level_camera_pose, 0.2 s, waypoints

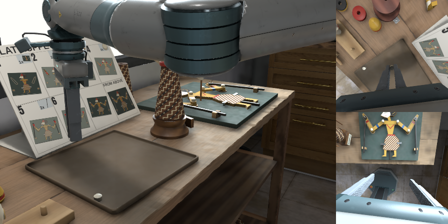R 395 79 1126, 0 100 0, 65 0 76, 128. L -206 271 683, -2 100 0, -44 0 90, 15. Base. Camera 365, 0 31 95, 100 0 0
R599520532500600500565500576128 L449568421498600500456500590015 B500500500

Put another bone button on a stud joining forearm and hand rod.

L465567421500600500465500594000
